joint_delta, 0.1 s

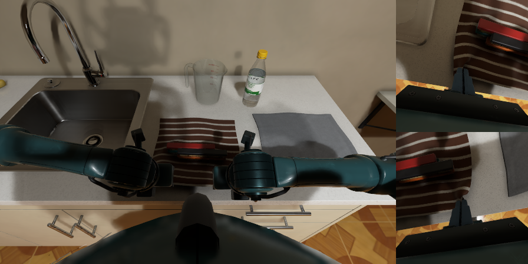R joints 55 35 -84 133 -145 99 91, 346 -89 946, 40 0 -92, 0 -100 0, 2. L joints 75 39 -103 134 -138 86 100, 353 110 946, 39 -1 -92, -1 -100 1, 2. Torso joints 481. Base. Head 0 48. Camera 108 0 1407, 67 0 -74, 0 -100 0

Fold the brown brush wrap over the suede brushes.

R522495526491560515491501 L522504523490562500473501 B500500500
